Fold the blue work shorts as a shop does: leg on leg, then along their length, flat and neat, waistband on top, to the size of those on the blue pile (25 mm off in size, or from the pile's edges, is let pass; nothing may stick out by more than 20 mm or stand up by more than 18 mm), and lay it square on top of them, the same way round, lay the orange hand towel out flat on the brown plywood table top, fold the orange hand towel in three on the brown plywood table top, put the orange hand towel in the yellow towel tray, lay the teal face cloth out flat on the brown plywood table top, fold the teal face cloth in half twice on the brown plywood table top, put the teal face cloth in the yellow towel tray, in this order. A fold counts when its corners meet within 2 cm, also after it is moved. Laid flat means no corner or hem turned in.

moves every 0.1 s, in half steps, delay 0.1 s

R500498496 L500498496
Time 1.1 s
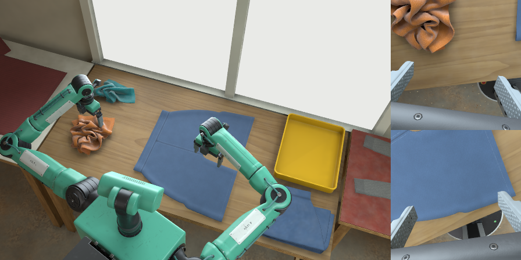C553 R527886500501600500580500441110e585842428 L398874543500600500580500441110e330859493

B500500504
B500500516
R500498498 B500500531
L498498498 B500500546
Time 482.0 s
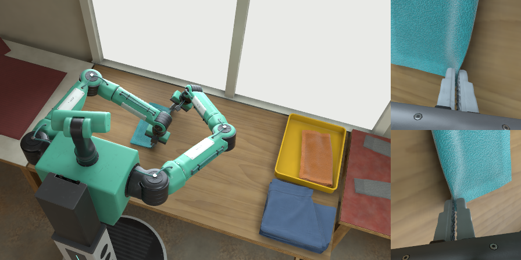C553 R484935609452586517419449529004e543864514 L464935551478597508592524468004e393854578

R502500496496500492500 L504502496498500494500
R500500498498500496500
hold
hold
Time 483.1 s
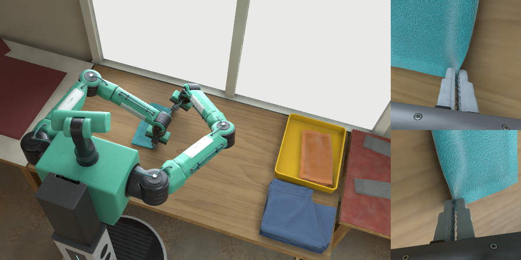C553 R484935608456588516417453529004e542863515 L465935550480598507592521468004e393855578

hold
R500498496500500500503 L500498498500500498510
R504498496500500500515 L502500498500500498515
R510498494 L506500496
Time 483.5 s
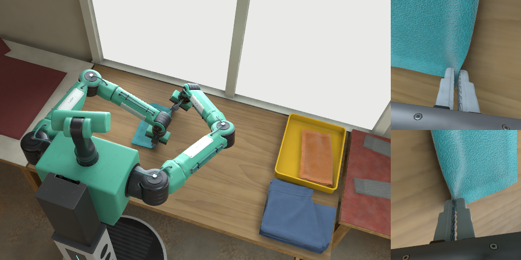C553 R484936608456588516417453529014e542863515 L465935550481598507592521468019e393855578

R514498494500500500515 L510500494498502500515
R514496492498500496500 L512496494498502498500
R512490494496500490500 L512488494498500494500
R508472496493498480500 L508472496498500490500e492484504
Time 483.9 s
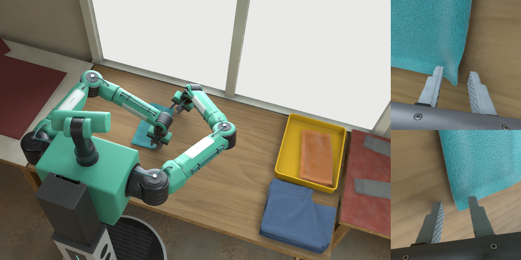C553 R487935607457589515416455530034e543862514 L467935549482598506592519467034e394856578

R504456496489498474500 L504456498496500486500
R502448496489500470500 L502450498496500486500
R500452498489500468500 L500454498496500488500
R498454500489500468500 L498454498496500488500
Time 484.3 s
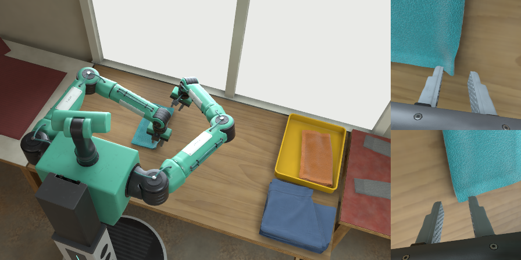C553 R489927607475596509409473532034e539850519 L469927549491599504594510466034e389851580

R496456500489500470500 L496458500496500488500
R492462500491500474500 L494462500496500490500
R492468500493500480500 L494470500496500492500
R496478500494500488500 L494480500498500494500
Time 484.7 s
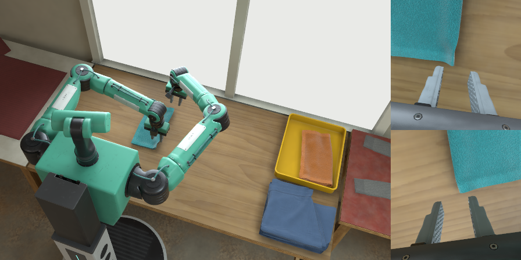C553 R488919607495600502406494533034e532842525 L468919549498600500594502466034e383849582

R496486498496500492500 L496488500
hold
hold
hold
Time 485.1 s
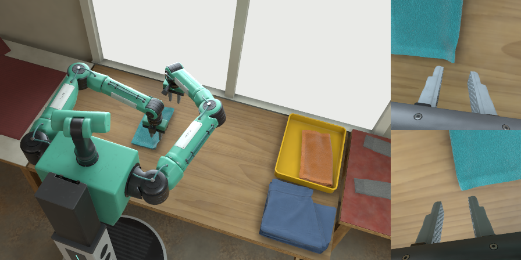C553 R488916607500600500406500533034e530840526 L468917549500600500594500466034e382848582

L498498498
hold
R498498498500502500500 L494498500500502500500
R498498498500506500500 L490498502500506500500
R498498500500514500500 L482496507500512500500
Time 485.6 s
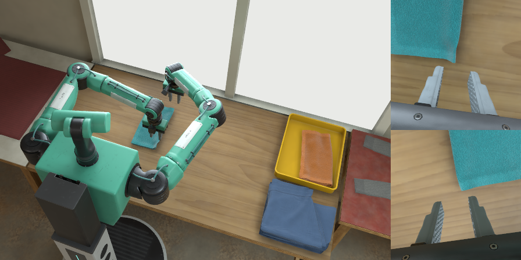C553 R487917607500600500406500535034e530840526 L467917550500600500593500464034e381848582

R498498500498520500500 L472496513500520498500
R498498500498526498500 L465496521500526498500e460494509
R498498500498532498500 L461496527500532500500
R498498500498534500500 L463494531500534500500
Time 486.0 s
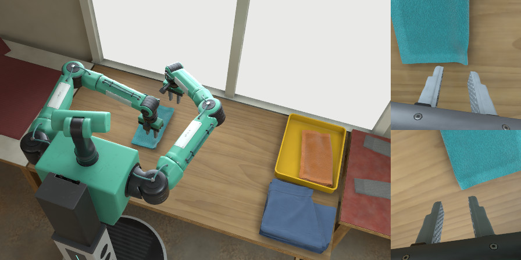C553 R487916608500600499415501552034e528840527 L460916554501600500585499448034e373847584

R498498500496534500497 L465496533500534500497
R498498500496534498500 L467496537500534500497
R496498500498536498500 L469498539500536502500
R496498498498536500500 L473498541500534502500
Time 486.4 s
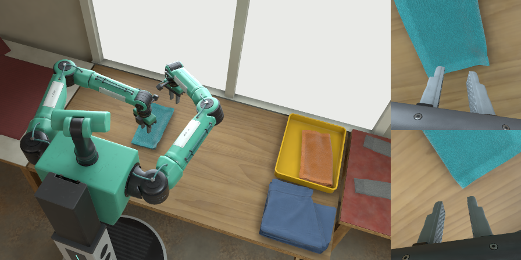C553 R487917608500600496431503572031e527840528 L453915562500600499569499428031e364847585

R496496498498534500500 L479498541500534500500
R498498498498534498500 L483498542500534500500
R496498500498534498500 L485498544500534500500
R496498500498534500500 L489498544500536500500e486498500
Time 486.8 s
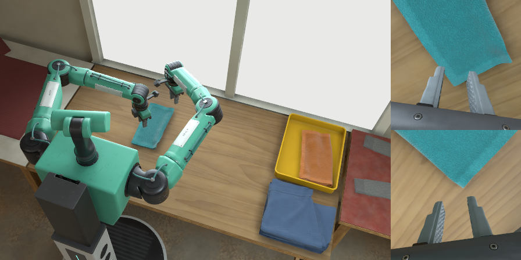C553 R486917608499600495451504587031e526839528 L449915571500600499549499413031e359847585

R496498498498536500500 L491498546502536500500e488498500
R496498498496536500500 L497498546500534500500e494500500
R494498498496534500500 L501498546498534498500
R494500496498532502500e490500508 L506500556496534496500
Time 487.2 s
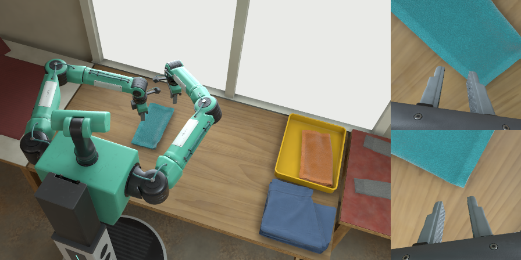C553 R486917608497600493476506597031e525840529 L449915582500600498525498403031e356847585

R494502496498534502500 L510504566496532496500
R494504496498534502500 L516506576496532496500
R492506496498534502500 L520508579494534496500
R492508496496534502500 L522510581494534494500e538516499
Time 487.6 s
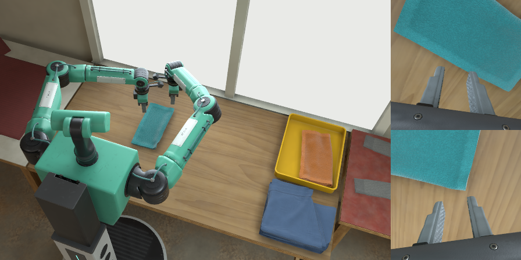C553 R484918608494600493501507600031e525839529 L451917598502600494500494400031e359851585

R492510496496534502500 L520514577496534494500
R492512496498534502500 L520514569496534494500
R494512498498532502500 L518518558494532496500
R496524500494524502500 L517526542494524498500
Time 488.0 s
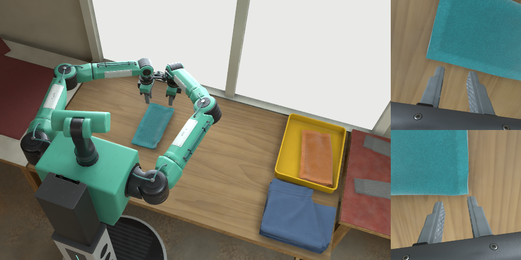C553 R483921608490599492525510596031e525841529 L456920613504599488476489404031e368855585

R498534504492514504500 L513538528492516500500
R500544506492506504500 L510546516492508500500
R500546508494502502500 L508546506494502500500
R500534506496500500500 L506534500496500502500
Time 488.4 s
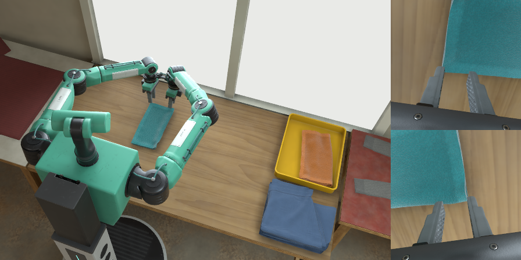C553 R483930610487598487531516594031e521848532 L458930618502598482469483406031e376861583

R500520504498500500500 L504520498
R500508500
hold
hold
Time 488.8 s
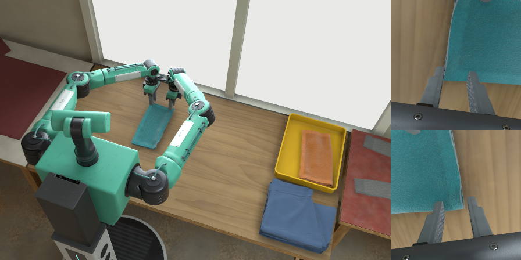C553 R483933610487598486531517593031e519851533 L459932618502598481469482407031e378863582

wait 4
R502498498
hold
R500498498
hold
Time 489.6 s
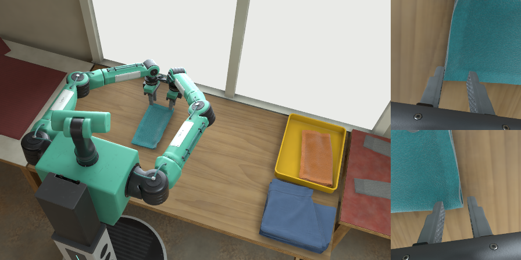C553 R483933611487598486531517593031e519851533 L459932618502598481469482407031e378863582

hold
L500500498
R498502496498500500497 L500504500500500500497
R498506494 L500508500498500500500e516504494
R496510494498500500500 L500512500e516502494
R498514496498500502500 L500516500e516510494
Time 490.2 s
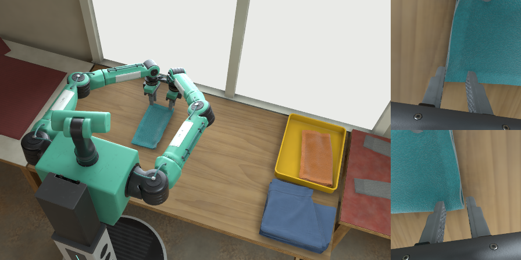C553 R483934610487598485531518593028e518851533 L459934618502598480469481407028e379863582

R498518494 L500520500498500500500
R498516496 L500516500
R498512496 L500514498
R498508498 L498508496
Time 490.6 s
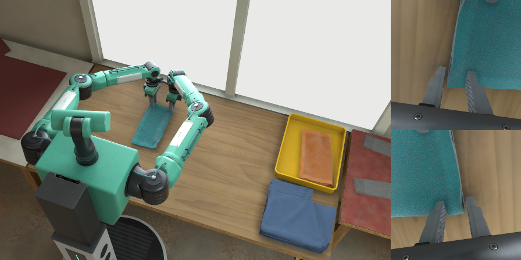C553 R483938610486598484531519593028e518854533 L459938619502598479469480407028e381866581

R500504498 L498504496
hold
hold
hold
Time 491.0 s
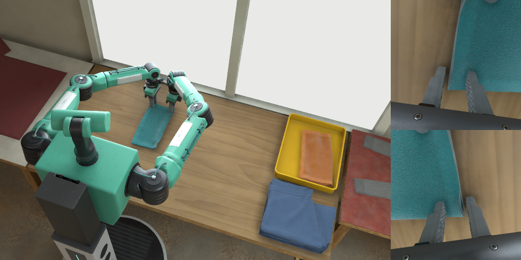C553 R483939610486598484531519593028e517854533 L459939618502598479469481407028e381866581

R498498498
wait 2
R498498496
hold
R498498498
hold
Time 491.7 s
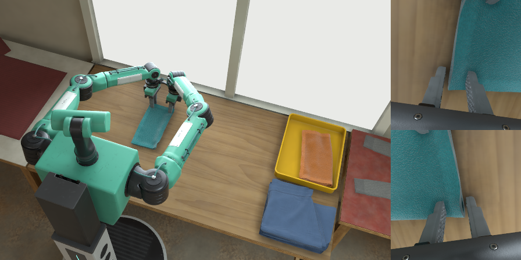C553 R482939610486598484531519593028e517854533 L459939618502598479469481407028e381866581

hold
R500500496 L500500496
R500504496 L500502496
R498504496 L498504496
R498504496 L498504496
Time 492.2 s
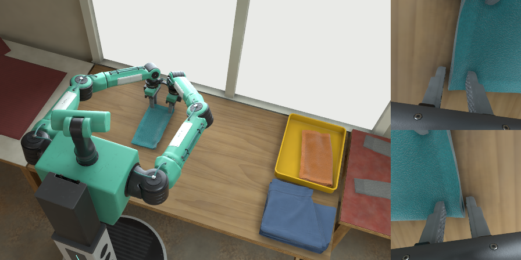C553 R482939610486598484531519593028e517855533 L459940618502598479469481407028e381867581

R498504496 L498506496
hold
R498506496498498500500
R498506496498498500496 L498506496500500500496
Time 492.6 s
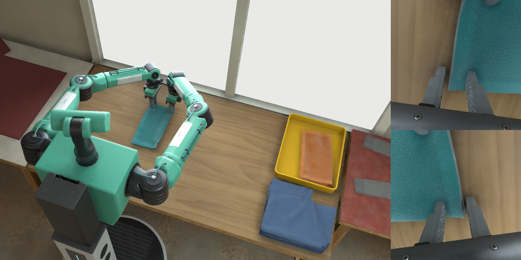C553 R482939610486598485531519593028e517855534 L459940618502598480469481407028e381867581

R498504496496500500500 L498506494498500502500
R496504494494500502496 L498506492494500502492
R496504492492500504500 L498504492492500502500
R496504490492500504496 L496504490492500502496
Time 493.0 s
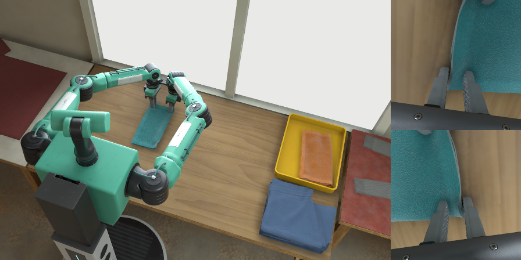C553 R482939609486597482531521593021e516856534 L459940618501598478469479407021e382867580

R496502490492500502500 L496504490492500502500
R496502490492500502495 L496504490490500502496
R496502490492500502500 L496502490490500502500
R498502490492500502493 L496502490492500502493
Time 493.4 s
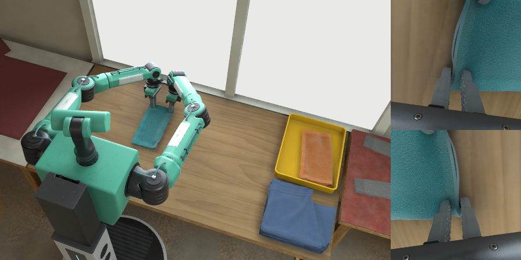C553 R482939609484596477530527591014e514857535 L459940617500596472469474409014e384868580

R498500490496500502493 L498502490496498502493
R498502490 L498502490
R498504492 L498504492
hold
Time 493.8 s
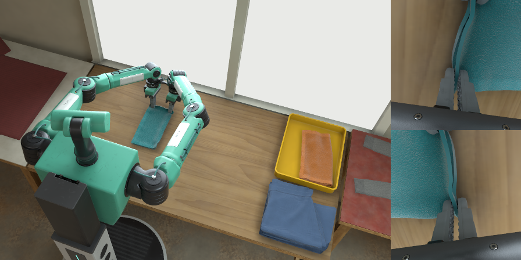C553 R481939607483595475530529591007e514857535 L459940616499595470470471409006e384868580

hold
R500500494 L498500496
R500498494502500498500 L498496496502502500500
R500492494508500498500 L498488494508502498500
R498484494512500496500 L496478494512500496500
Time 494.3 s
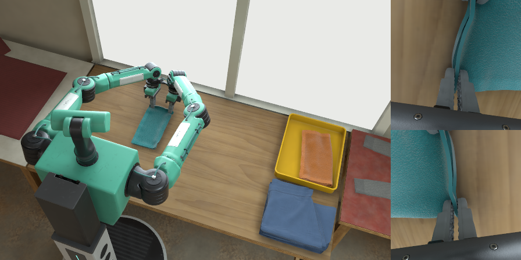C553 R481939607484596476530528591007e516856534 L459939615498596471470472409006e382868580

R500474492518500493500 L494470494518500493500
R498468490522500491500 L496464492522500491500
R498466490524500491500 L496464490524500491500
R498468490524500491500 L496466490524500491500
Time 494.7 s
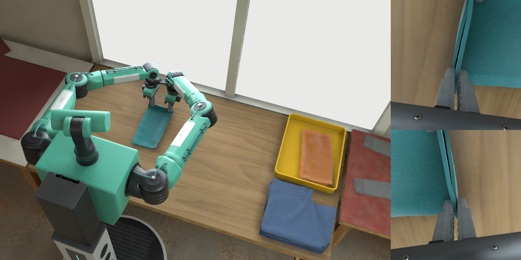C553 R481934606489599489531514594006e524847530 L458933614503599485468487406005e371862583

R498468490526500491500 L496470490526500491500
R496470490524500491500 L496472488524500491500e466472507
R496474490520500493500 L496476490520500493500
R498480490516500496500 L496482492516500496500
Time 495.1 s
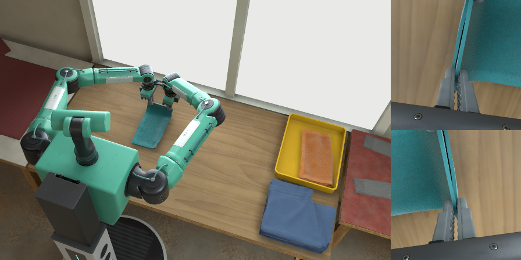C553 R480927604495600507531495595006e530838525 L457927612509600503468505405005e363856585

R498488492512500496500 L498490494512500496500
R498492494 L500494494
R498494498502500500500 L498496496502500498500
R500496498502500500500
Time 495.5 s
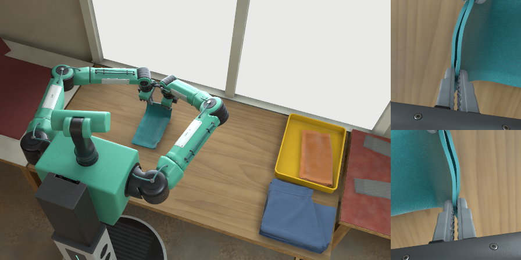C553 R480925603497599514531488594006e531835524 L457925611512599510468513406005e361855585

hold
hold
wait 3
R502500498
hold
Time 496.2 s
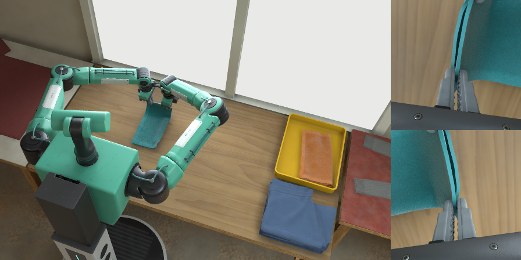C553 R480925603497599515531487594006e532835524 L457925611512599510469513406005e361855585

hold
hold
R500494498502500498500 L498496498504500500500
R498490496506500498500 L498492498506500500500
R498484494510500496500 L498484496510500498500
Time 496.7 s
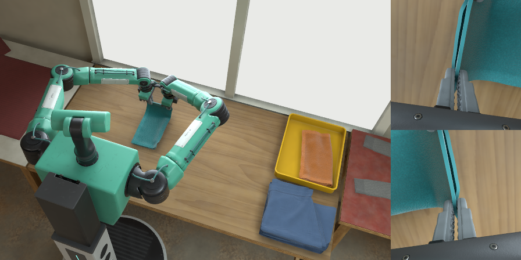C553 R480925603497599516531486594006e532834523 L457925611512599511469515406005e360855585

R498480492514500494500 L498478492516500496500
R496472492520500491500 L498472490522500493500
R494466492526500491500 L496468490524500491500
R496464490526500491500 L496464490526500491500
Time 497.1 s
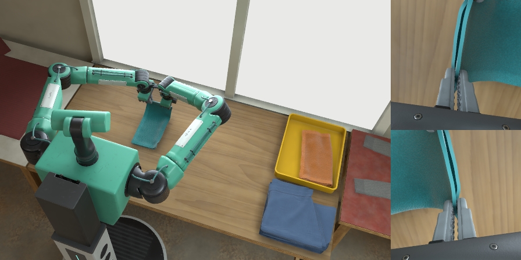C553 R480920602502596528530473591005e534828520 L457920610516596523469527409005e356851586

R496464490526500491500e516488484 L498462492528500491500
R494466488526498491500e539544479 L498464490528500491500
R494468488526498491500e561616472 L498464490526500491500
R500466492528500491500e559640468 L498464490526500491495
